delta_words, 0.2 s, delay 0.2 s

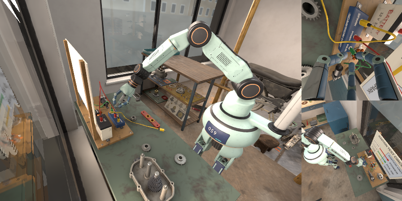R -158 514 710, -54 80 -25, -73 -60 -33, 25, tips 0 -21 147, 18 10 146, -18 11 146. Base. Camera 613, 5 55 84, 100 -9 0

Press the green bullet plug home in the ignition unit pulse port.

R left 6 down 6 near 3 tipaway 0 open 1i500500500m499500500
